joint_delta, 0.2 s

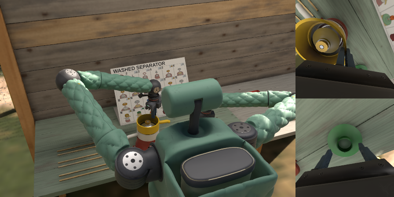R joints 85 74 -100 130 -101 80 -106, 561 -364 72, 1 0 -100, -30 -95 -1, 84. L joints 111 22 -113 113 103 -69 122, 648 -53 185, 0 0 -100, 61 -79 0, 5. Torso joints 629. Base. Camera -657 407 1199, 80 -26 -54, -32 -95 -2

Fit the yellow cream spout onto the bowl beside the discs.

R493498497497492494501500 L499500500499500500500496 B500500500
